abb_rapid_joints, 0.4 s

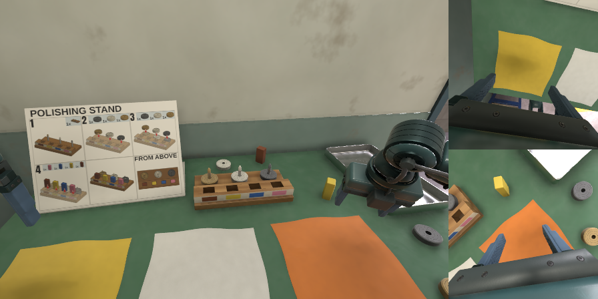R joints 56 73 -48 126 -112 98 73, 416 -348 119, 31 -16 -94, -47 -89 0, 77. L joints 125 73 -106 116 -73 102 44, 368 333 209, -1 0 -100, 1 -100 0, 110. Torso joints 318. Base. Head -6 31. Camera 119 -9 468, 85 -9 -52, -10 -99 0
T_ROB_R: MoveAbsJ [56.1,73.0,-47.5,125.7,-112.2,97.9,72.9], vmax, fine, tool0;
T_ROB_R: g_MoveTo 76.9;
T_ROB_L: MoveAbsJ [125.5,72.8,-106.3,115.7,-72.7,101.7,43.6], vmax, fine, tool0;
T_ROB_L: g_MoveTo 110.0;
Set_torso [317.6];
Set_base [0.0,0.0,0.0];
Set_head [-5.8,31.5];

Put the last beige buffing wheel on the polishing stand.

T_ROB_R: MoveAbsJ [49.7,94.0,-46.7,132.0,-105.6,85.7,76.1], vmax, fine, tool0;
Set_base [-0.1,0.0,0.0];
Set_head [-5.7,31.6];
